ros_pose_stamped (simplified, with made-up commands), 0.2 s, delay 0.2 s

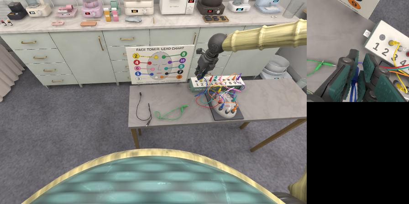R 772 -276 216, 20 8 -98, 32 -95 -1, 11. Base. Camera 124 -1 809, 60 0 -80, 0 -100 0
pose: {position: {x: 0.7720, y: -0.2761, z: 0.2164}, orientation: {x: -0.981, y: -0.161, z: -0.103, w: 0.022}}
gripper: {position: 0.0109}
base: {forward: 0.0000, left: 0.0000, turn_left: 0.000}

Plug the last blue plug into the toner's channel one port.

pose: {position: {x: 0.7968, y: -0.3130, z: 0.2210}, orientation: {x: -0.998, y: -0.061, z: 0.012, w: 0.004}}
gripper: {position: 0.0019}
